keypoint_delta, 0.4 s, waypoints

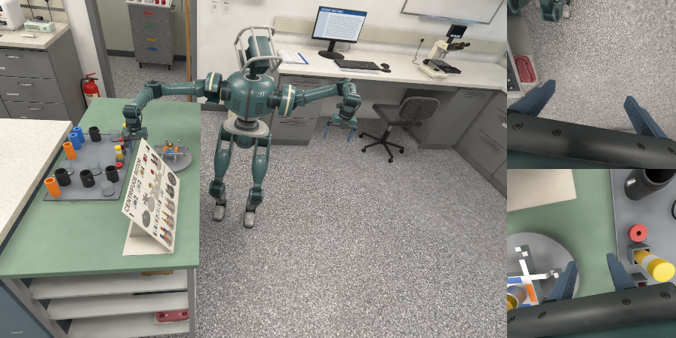R -466 932 1128, 4 99 -12, -98 1 -20, 48. L 521 749 1167, 0 100 0, 100 0 -9, 110. Base. Camera 1034, 9 65 75, 99 -13 0

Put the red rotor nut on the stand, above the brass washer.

R422535450491504529492502524 L500500500 B500500500
